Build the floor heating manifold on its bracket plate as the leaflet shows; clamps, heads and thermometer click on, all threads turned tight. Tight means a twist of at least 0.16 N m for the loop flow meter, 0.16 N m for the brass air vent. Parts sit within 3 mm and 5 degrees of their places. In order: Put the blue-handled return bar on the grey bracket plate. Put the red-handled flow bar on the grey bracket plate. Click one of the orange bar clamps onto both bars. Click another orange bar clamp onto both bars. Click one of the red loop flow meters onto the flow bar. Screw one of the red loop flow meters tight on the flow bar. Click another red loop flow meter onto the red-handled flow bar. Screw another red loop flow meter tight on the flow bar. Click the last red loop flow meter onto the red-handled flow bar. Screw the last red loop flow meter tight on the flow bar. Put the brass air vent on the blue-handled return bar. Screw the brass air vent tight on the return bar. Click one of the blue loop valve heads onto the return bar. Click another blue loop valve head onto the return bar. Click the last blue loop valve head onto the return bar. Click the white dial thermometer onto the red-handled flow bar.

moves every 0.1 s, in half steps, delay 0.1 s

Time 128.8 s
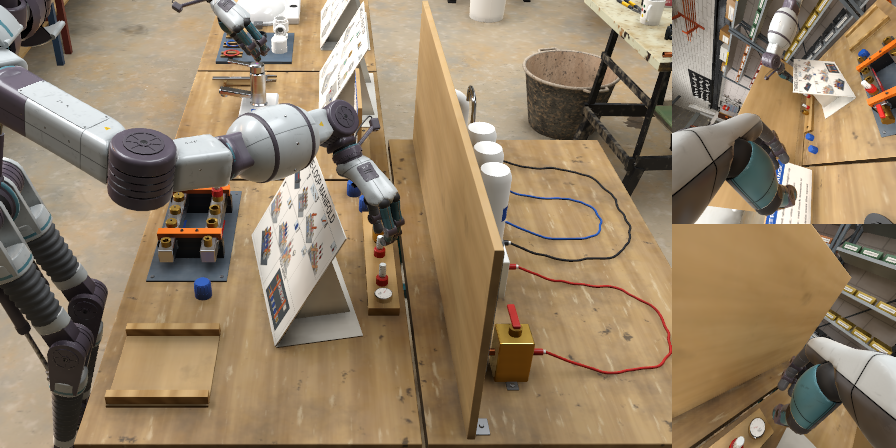C535 R525747604515599499552491415024t522536653i530580654m506580655e414683555 L440715766543589515443514581036t521470653i530414654m506414654e309658843

Re511436503
Re513438506
Re513438509
R500498500e510438513
Re511436517
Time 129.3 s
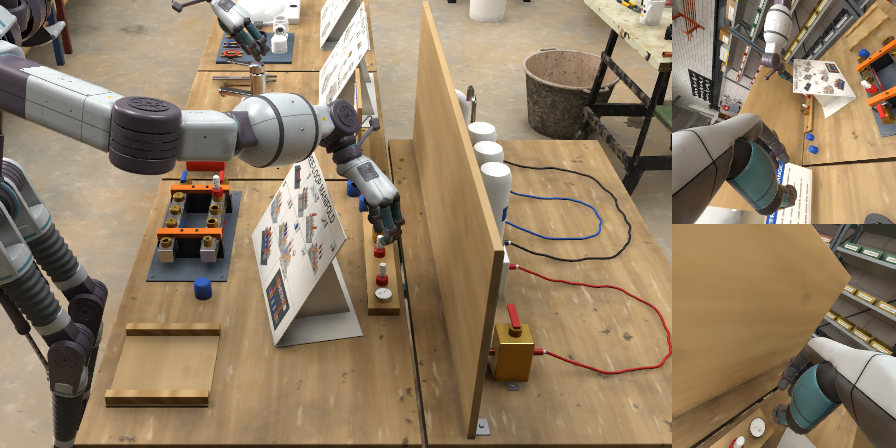C535 R525747604515599499552491415024t522536653i530580654m506580655e417667556 L440714766544589515443515581036t521470653i530414654m506414654e309658843

Re510448515
hold
hold
hold
R499500498
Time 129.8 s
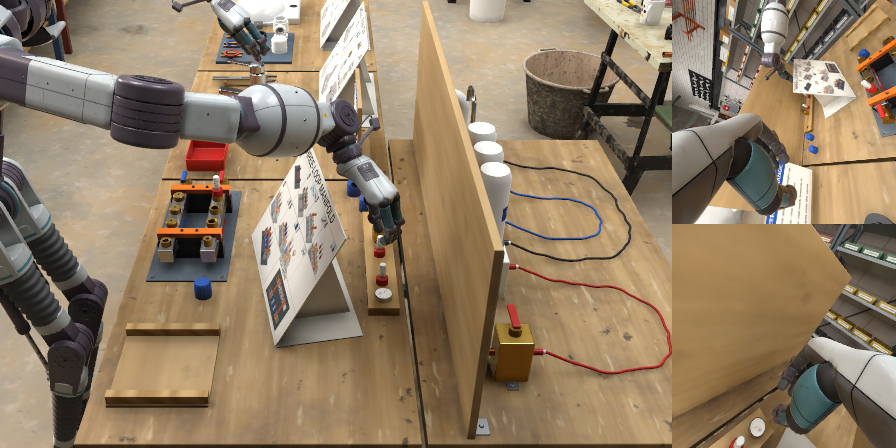C535 R525746604515599499552491415024t522536653i530580654m506580655e419657558 L440714766544589515443515581036t521470653i530414654m506414654e309658843

hold
R500506504499500503500
R503520517500500507500
R507534526502498511500
R508542532500500512500
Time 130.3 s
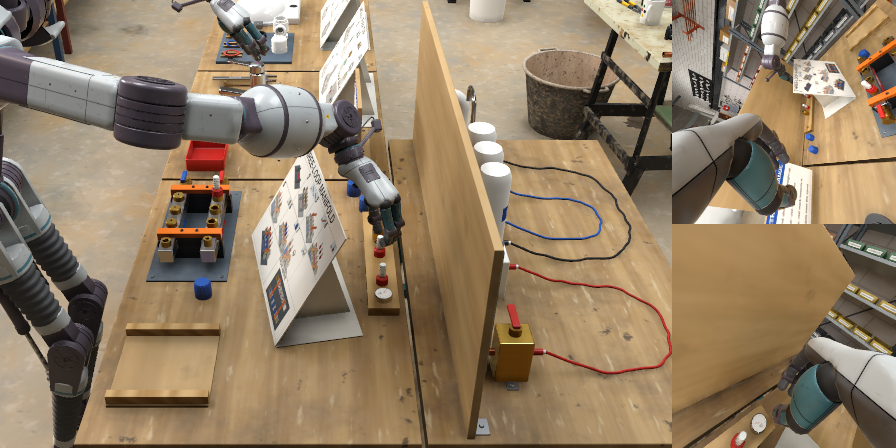C535 R525749606511599499552494415024t522536653i530580654m506580655e420658560 L440714766544589515443514581036t521470653i530414654m506414654e309658843

R508548535500500512500e524524549
R505560539500500512500e524530553
R504560537501500509500e519534549
R502556529500500507500e514534541
R503542520e509526530
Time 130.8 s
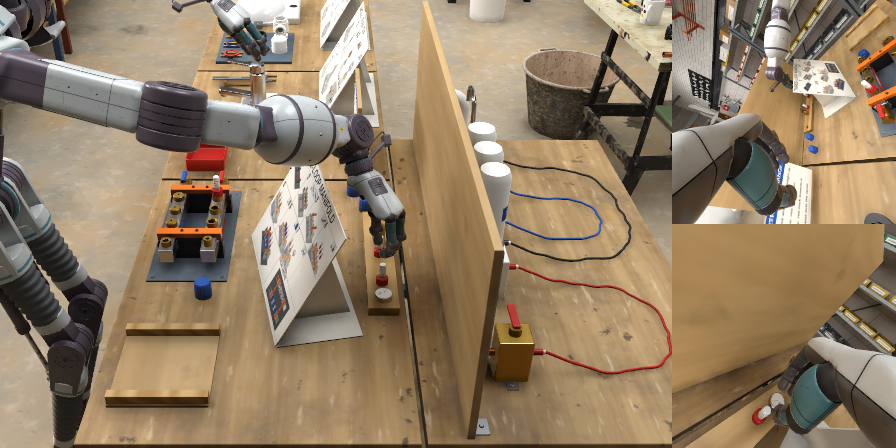C535 R526764616501600500552500415024t522536653i530580654m506580655e426666573 L440715766544589515443514581036t521470653i530414654m506414654e309658843

R501538513e506522520
R500530507500498500500
R499514503
R498502501500500500500
hold
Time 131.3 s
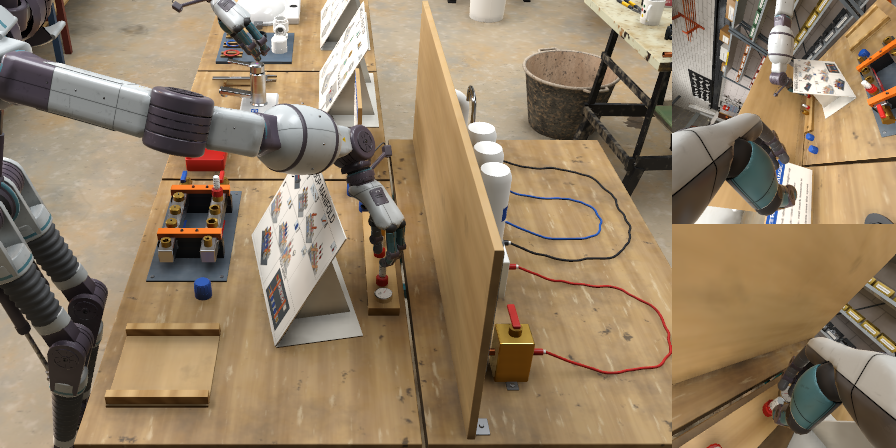C535 R527771618500600500553500415024t522536653i530580654m506580655e427671578 L440714766544589515443515581036t521470653i530414654m506414654e309658843

R500500500
R502504499
R504510495
R503518493
R503522493
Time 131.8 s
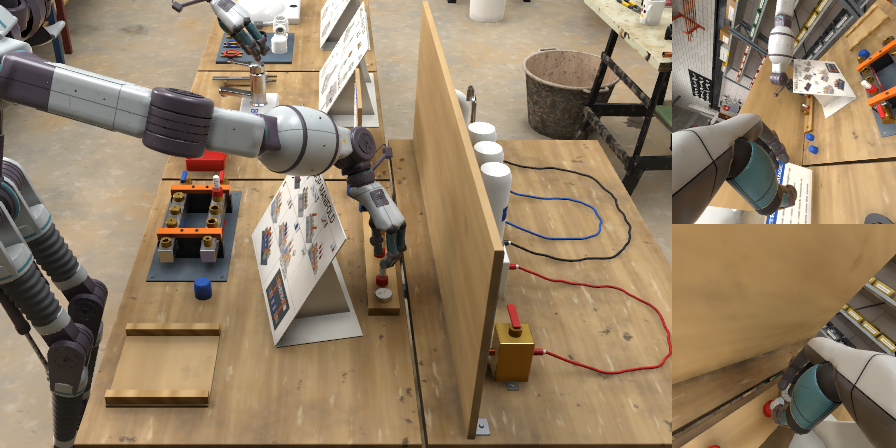C535 R527772618499600500553500415024t522536653i530580654m506580655e427672578 L440714766544589515443515581036t521470653i530414654m506414654e309658843

R502524496
R502524499
R500524500
R500520500
R501514497
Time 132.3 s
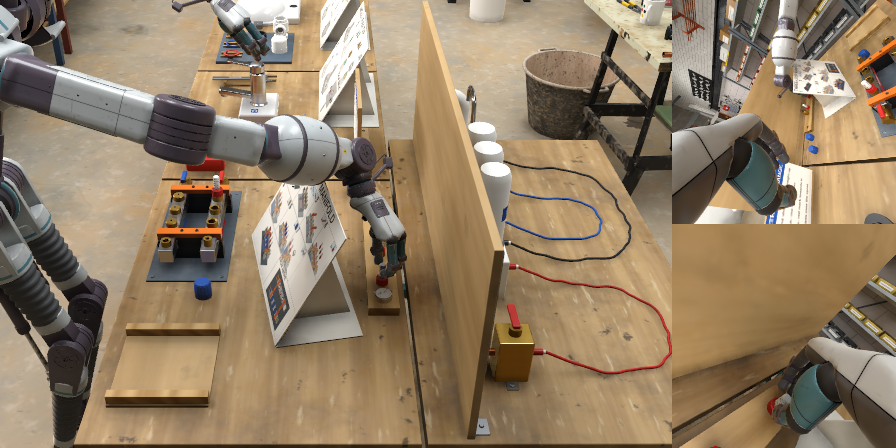C535 R527779617499600500553500415024t522536653i530580654m506580655e427676579 L440714766544589515443515581036t521470653i530414654m506414654e309658843

hold
hold
R498500501
hold
Rt500504500i500498500m500496500
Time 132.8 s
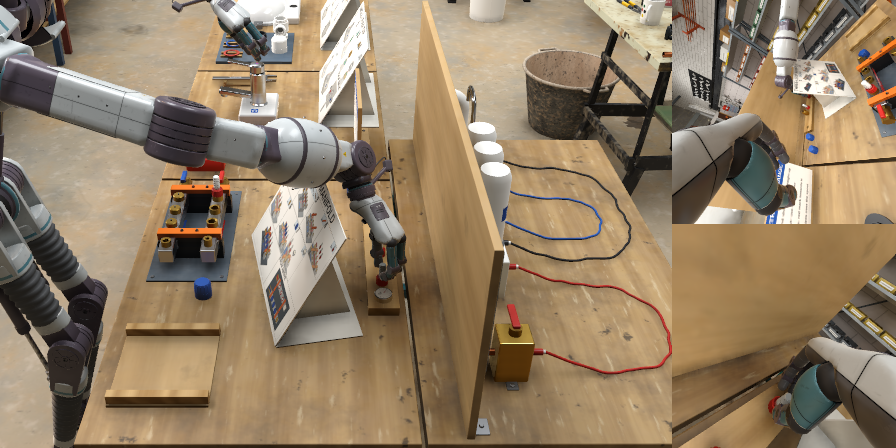C535 R527780617500600500553500415024t522536653i530580654m506580655e427677580 L440714766544589515443515581036t521470653i530414654m506414654e309658843

Rt500506500i500496500m500494500
Rt500506500i500496500
Rt500505500i500495500m500494500
Rt500505500i500495500m500494500
Rt500505500i500495500m500494500
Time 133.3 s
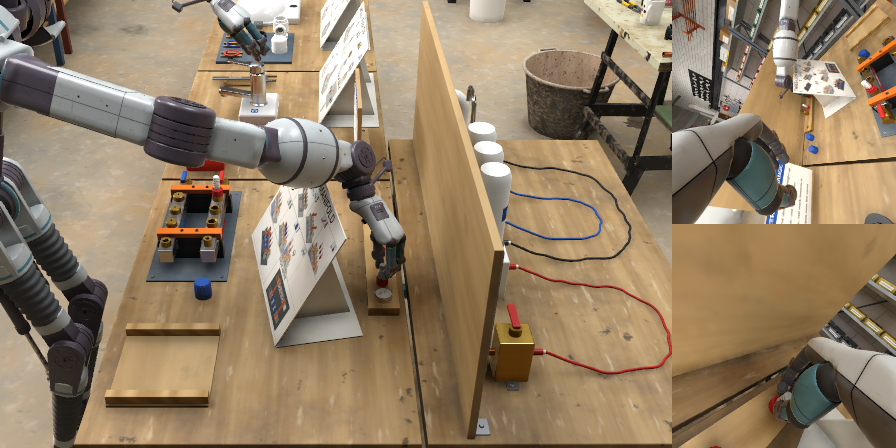C535 R527780617500600500553500415011t522543654i530575655m506573655e427677580 L440714766544589515443515581036t521470653i530414654m506414654e309658843

Rt500500499i500495500m500499499
Ri500495500
Rt499502499i500499500m500498499
Rt500507499i500499499m500496499
Rt501510498i500498499
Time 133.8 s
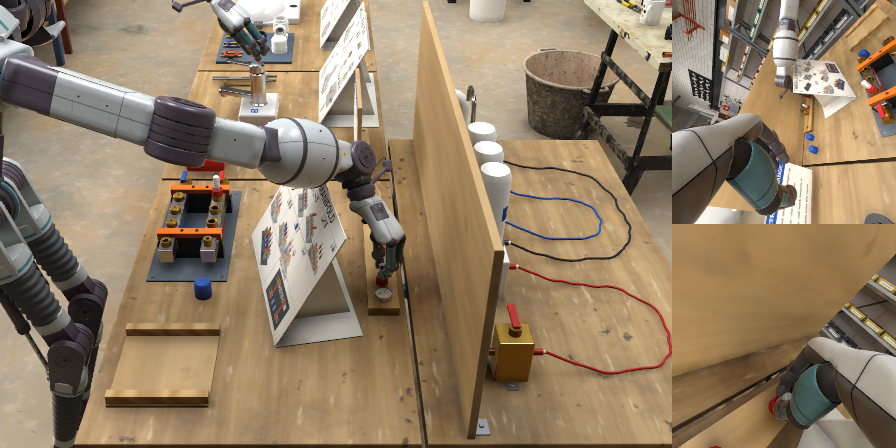C535 R527780617500600500553500415007t521542653i530570655m506571655e427677580 L440715766544589515443515581036t521470653i530414654m506414654e309658843

Ri500497499
Rt500508498m501496499
Rt500507498
hold
hold
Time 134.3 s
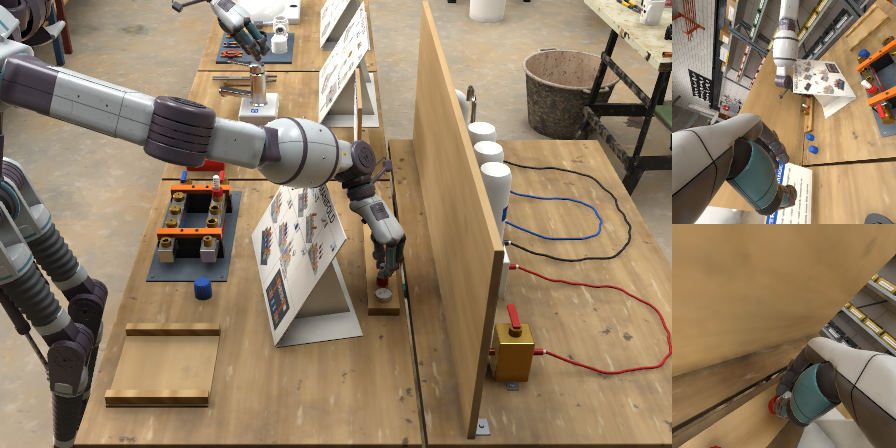C535 R527780617500600500553500415005t522545653i530570655m506571655e427677580 L440714766544589515443515581036t521470653i530414654m506414654e309658843

R500482500e501482497
R500460500500498500500
R503442501500492500500
R499438503501488502500t500508498i500496499m500495498
R499424503501482502500i500496498e492450465
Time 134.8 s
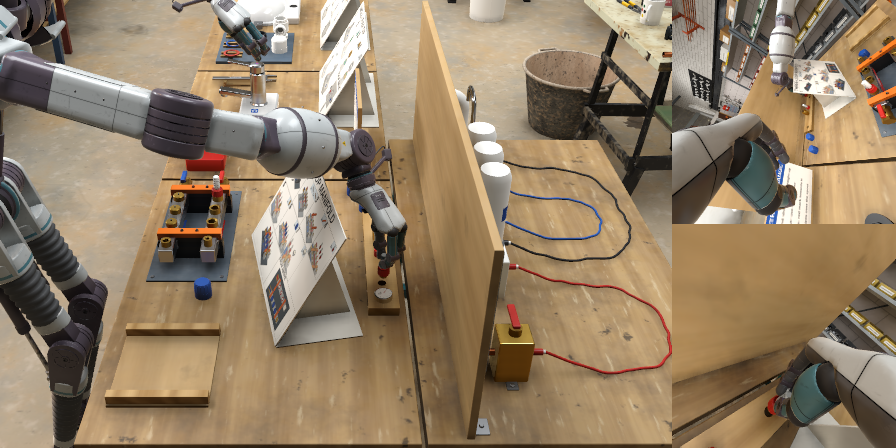C535 R527771617500600500556500417005t522545653i530570655m506571656e427672577 L440715766544589514443515581036t521470653i530414654m506414654e309658843

R500406504500476500500e488436458
R498396508500468500500t500509497i500496498m500495497e481434455
R496390512501464502500t500508498e478436453
R495388515501460502500e475438452
R492396517501456502500t500509497i499496499m501494498e473444453
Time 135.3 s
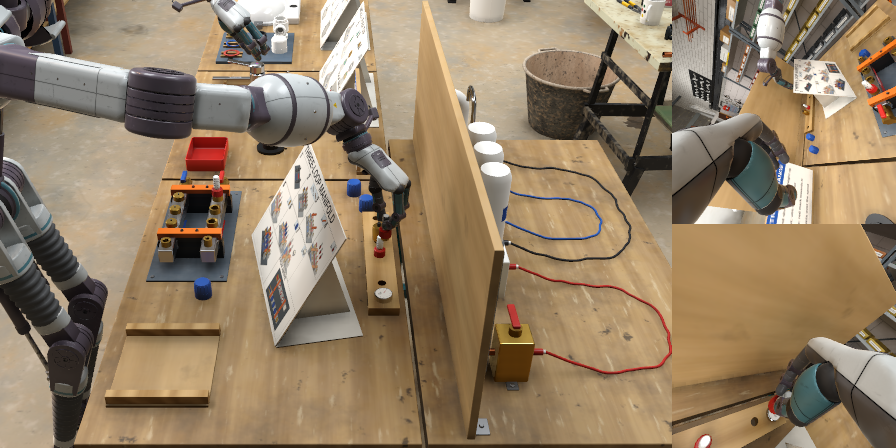C535 R527745619500600499576500435004t522545653i530569654m505571655e423656566 L440714766544589514443515581036t521470653i530414654m506414654e309658843

R492392521503454501500e470446452
R490388525503452501500e468448456
R485396528501448502500e468456461
R484392531502444499500e469458462
R480396536503442501500e472464466
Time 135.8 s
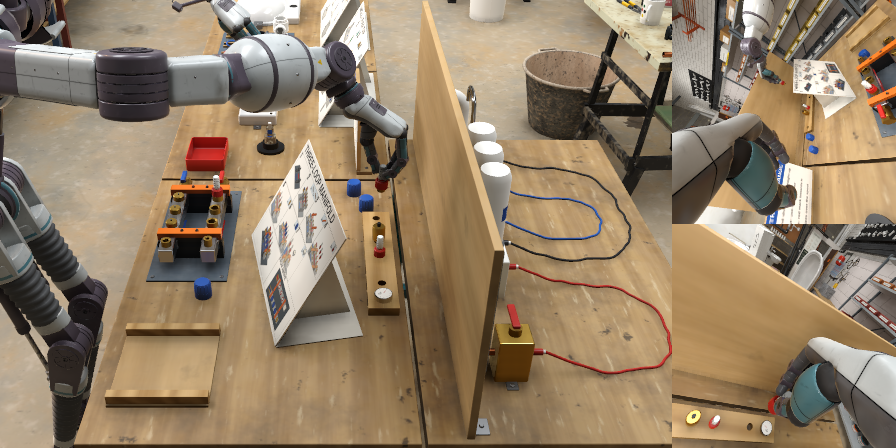C535 R523717626500600499597500475004t522545653i530569654m506571655e415642555 L440714766544589514443515581036t521470653i530414654m506414654e309658843

R475402539503442501500e475472471
R473400540503440501500e476474477
R466406545503438501500e482478483
R460414546503440501500
R455420549502440503500
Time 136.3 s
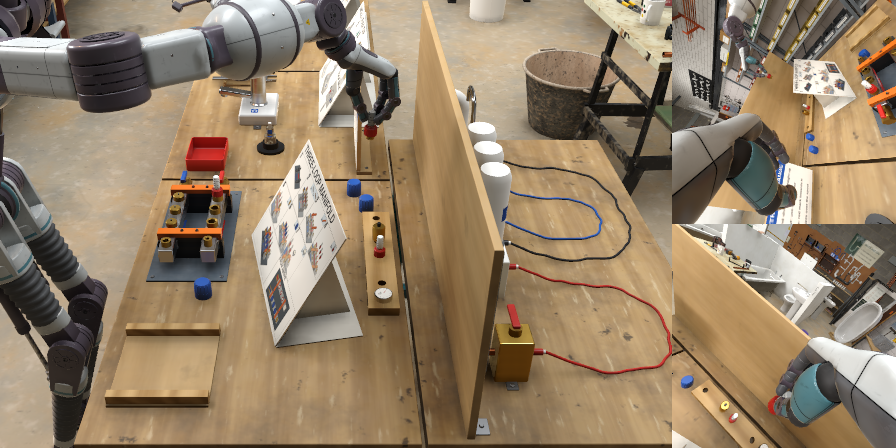C535 R515691637500600499595500530004t522545653i530569654m506571655e409634548 L440715766544589514443515581036t521470653i530414654m506414654e309658843

R451420550502438503500
R444430549501438502500
R435444547503440501500e500502500
R428450547504440502500e501502502
R419460544502438503500e504508502
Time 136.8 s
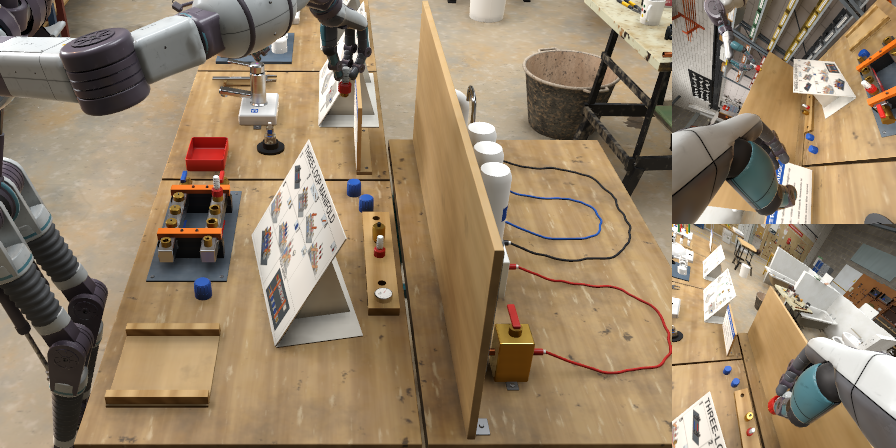C535 R500673649501600499565500576004t522545653i530569654m506571655e408633547 L440714766544589515443515581036t521470653i530414654m506414654e309658843

R411476542500438504500e506516501
R406490538500440504500e507522500
R402502533502440503500e506526499
R400520525500438504500e505532497
R399530516500438504500e505534497
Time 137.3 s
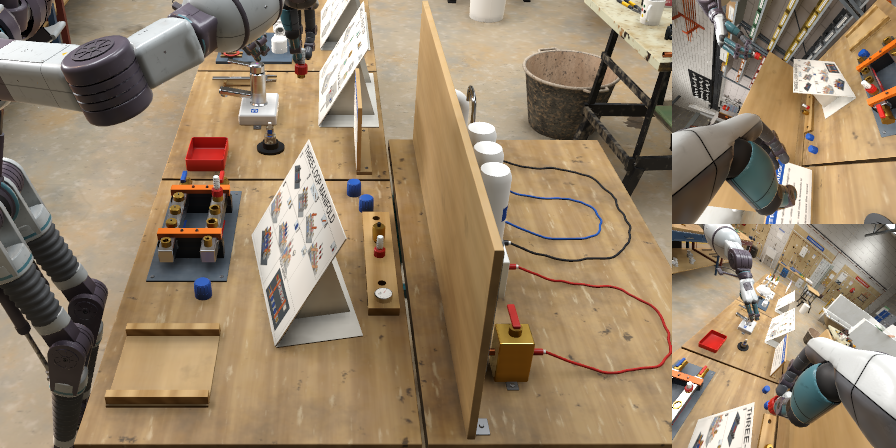C535 R475669659501600500514500599004t522545653i530569654m506571655e408637546 L440715766544589514443515581036t521470653i530414654m506414654e309658843

R400544510500440504500e504540495
R404558505500440504500e505546497
R411566501500442504500e506546499
R418576497500446504500e504546500
R424584496499448506500e506550501
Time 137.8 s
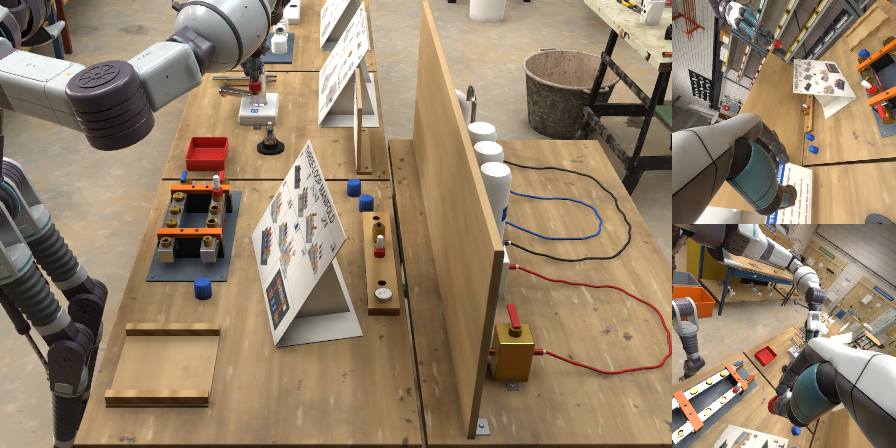C535 R450683661501600500460500592004t522545653i530569654m506571655e408647544 L440715766544589515443515581036t521470653i530414654m506414654e309658843

R429586492499450503500e507548503
R437594490499454503500e507550503
R446598489499458503500e505550504
R451596490499460503500e504548507
R456602490499464503500e504550510
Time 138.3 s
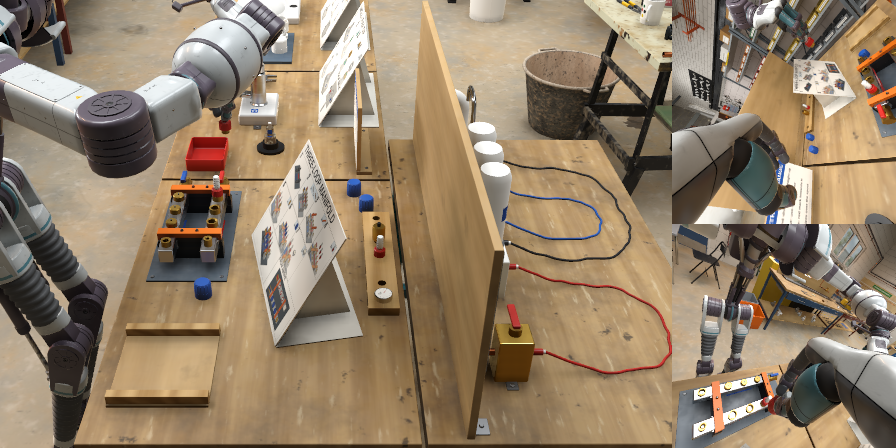C535 R433707658501600501425500567004t522545653i530569654m506571655e409660544 L440714766544589515443515581036t521470653i530414654m506414654e309658843

R463606490498468501500e503550508
R469604491498474501500e503548508
R472608494498484501500e498550504
R478606495500492500500e493548500
R485596495e492542498
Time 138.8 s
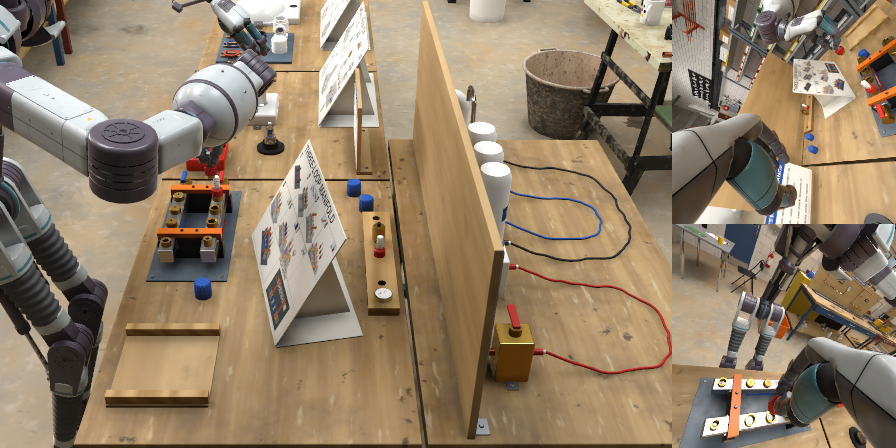C535 R424736656499600500412500548004t522545653i530569654m506571655e409673545 L440715766544589515443515581036t521470653i530414654m506414654e309658843

R490590495e493540500
R493576497e494534501
R497558499
R497546499
R497536499t499508498m500493497
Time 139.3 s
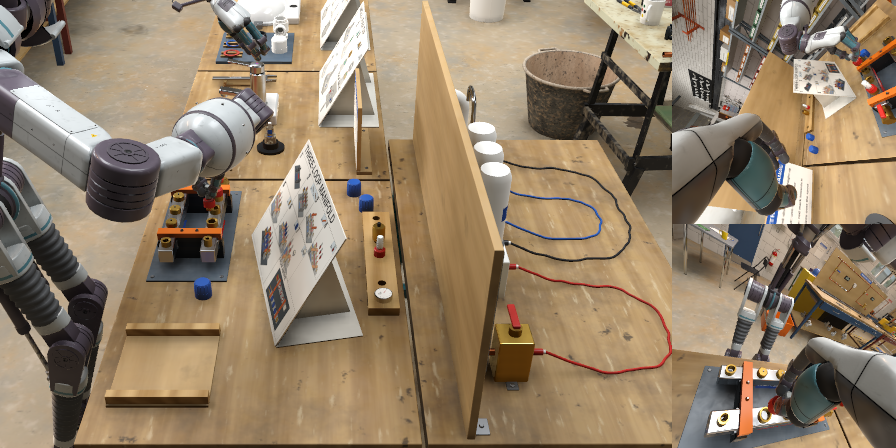C535 R422756655499600500412499547004t522545653i530569654m506571655e408683546 L440714766544589515443515581036t521470653i530414654m506414654e309658843

R500520500t499505499i500498499m500494497
hold
Rt499506498
Rt499507498
hold
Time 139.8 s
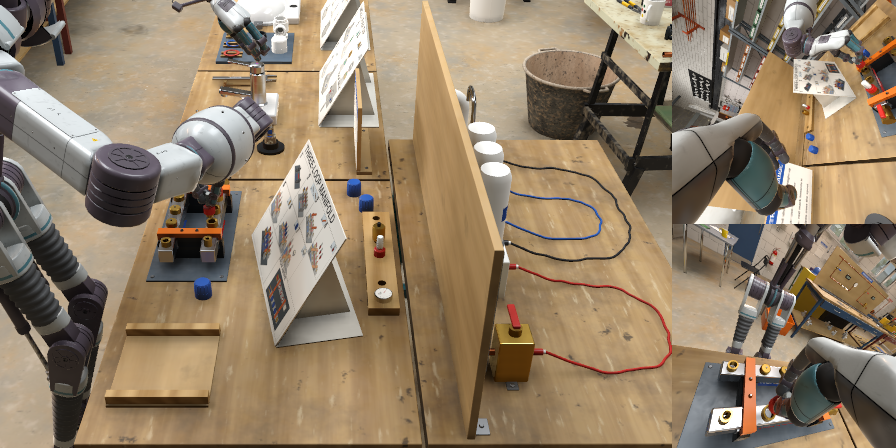C535 R422760655500600500412500547004t522545653i530569654m505570655e407686546 L440714766544589515443515581036t521470653i530414654m506414654e309658843

R501504502
R503508501501500497500t499507498
R503512501t499508498
R502514499
R500516500i500497499
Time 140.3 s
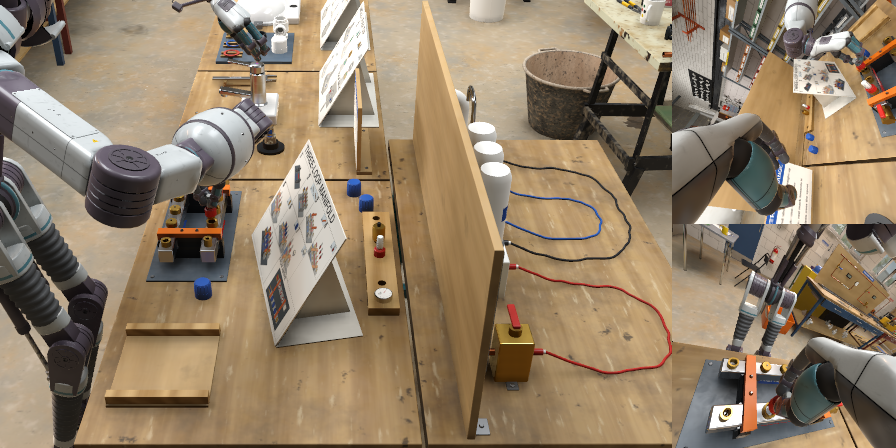C535 R423762655501600500412501547004t522545653i530569654m505570655e407687546 L440714766544589515443515581036t521470653i530414654m506414654e309658843

R500514500
R500510500
R500510500m501494497
hold
Rt499509497
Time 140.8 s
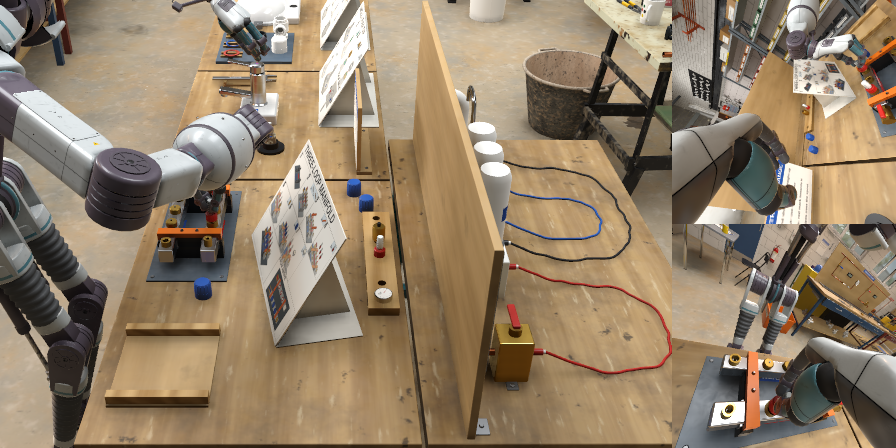C535 R423765655501600500412501547004t522545654i530569654m505570655e407688547 L440714766544589515443515581036t521470653i530414654m506414654e309658843

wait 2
R496502500499544498500e473494465
R496502500499588498500
R496502500500602500500e433490424
R496500500503598501500
R496500500503588501500
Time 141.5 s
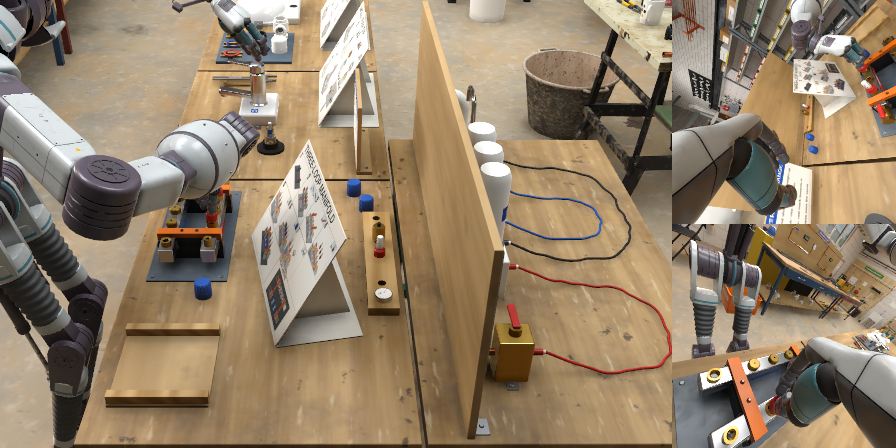C535 R423765655501600498445503583004t522545653i530569654m506570655e398687536 L440714766544589514443515581036t521470653i530414654m506414654e309658843

R497500502502578499500
R497500502502572499500e453510463
R496498500503556498500e458524474
R497498499503528498500
R500500500502508499500
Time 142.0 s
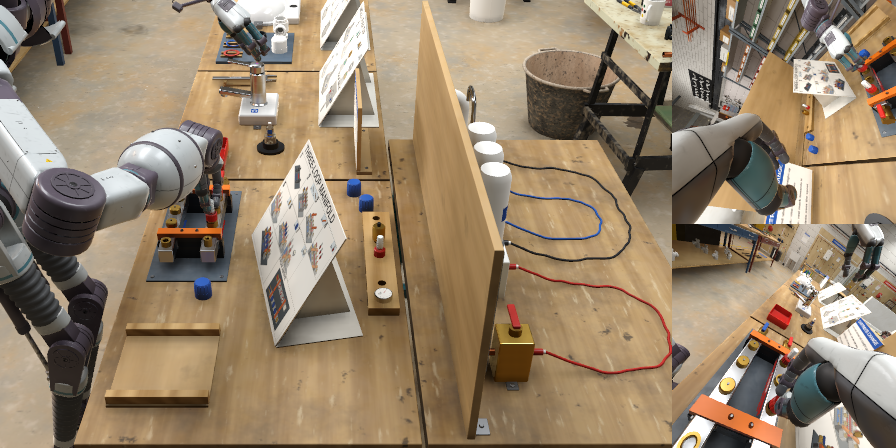C535 R422765656500600498510502599004t521545653i530569654m505571655e386688526 L440715766544589514443515581036t521470653i530414654m506414654e309658843

hold
hold
R497500499500528500500e477534493
R496500500498556501500
R496500500500570500500t501510497
